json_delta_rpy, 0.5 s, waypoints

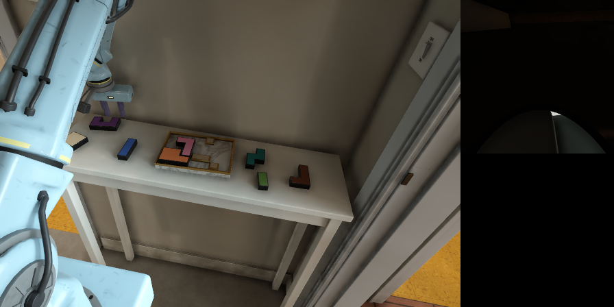R 627 199 892, 13 2 -99, 20 -98 1, 32. Camera -17 -231 1351, 77 7 -64, 16 -98 9

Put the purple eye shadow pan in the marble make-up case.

{"arm": {"position": {"x": -0.7, "y": 0.8, "z": -23.3}, "rotation": {"roll": 0.4, "pitch": 0.0, "yaw": 0.1}}}
